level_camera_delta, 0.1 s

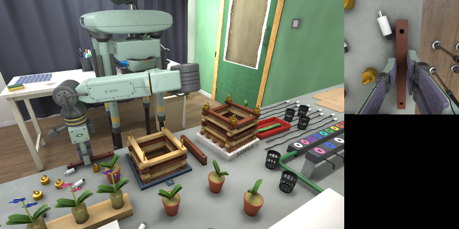R -311 446 533, 0 100 0, -45 0 89, 15. Base. Camera 471, -1 46 89, 100 1 0

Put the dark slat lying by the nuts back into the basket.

R500466500500500500494 B500500500
